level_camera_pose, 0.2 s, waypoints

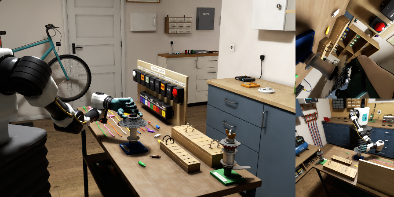R -66 424 1311, 37 9 -92, 93 1 38, 39, tips 15 10 124, 15 85 126, 6 43 71, -10 40 63, -21 39 57. Base. Camera 581, 0 25 97, 100 -1 0
R484606578537509408593501538039t500500500i500500500m500500500r500500500l500500500 B500500500

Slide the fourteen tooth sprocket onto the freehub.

R484606578537509408593501538044t500495500i500503500l500500501
